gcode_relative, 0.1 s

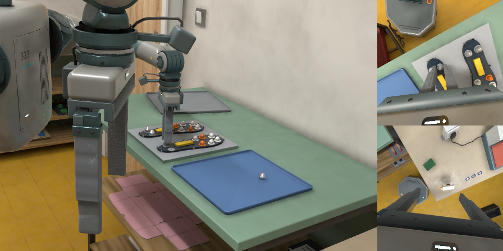R 393 -455 321, 0 0 -100, 0 -100 0, 128. L 400 391 45, 0 -1 -100, -28 96 -1, 23. Base. Camera 503 -921 595, -2 93 -36, 100 5 7

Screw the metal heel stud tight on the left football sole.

T2 G91 G1 X-0.2 Y-0.1 Z-0.9 A0.2 B0.2 C11.8 S23.3
